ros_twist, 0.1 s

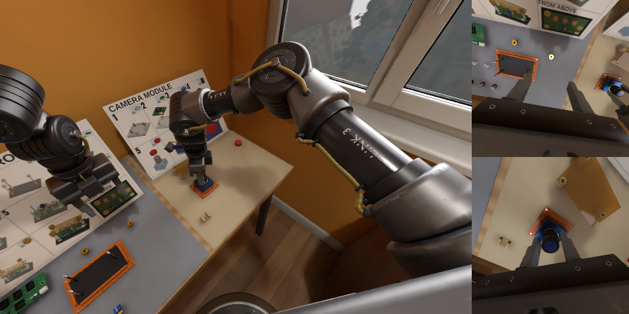R 552 30 60, 0 0 -100, 100 -9 0, 39. L 429 260 172, 0 0 -100, 60 -80 0, 70. Base. Camera 129 -14 591, 68 -13 -73, -18 -98 0

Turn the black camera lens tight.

right_twist: {linear: {x: -0.002, y: -0.007, z: -0.006}, angular: {x: 0.01, y: 0.00, z: 2.07}}
right_gripper: {position: 0.039}
left_twist: {linear: {x: 0.000, y: 0.000, z: 0.000}, angular: {x: 0.00, y: 0.00, z: 0.00}}
left_gripper: {position: 0.070}
cmd_vel: {linear: {x: 0.000, y: 0.000}, angular: {z: 0.00}}
